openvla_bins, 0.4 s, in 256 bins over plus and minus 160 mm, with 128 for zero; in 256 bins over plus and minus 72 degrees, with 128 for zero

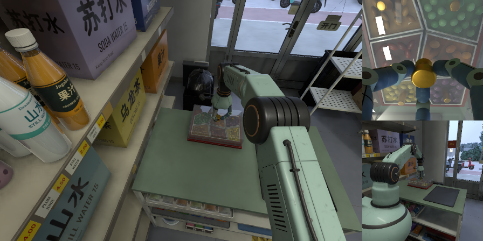R 183 -17 848, 0 67 74, 65 -56 51, 24, tips 0 -19 146, 18 12 147, -17 10 146. Base. Camera 724, 0 -66 -75

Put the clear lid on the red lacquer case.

128 131 132 128 128 128 19 128 118 132 140 134 134 118 132 133 128 128 128
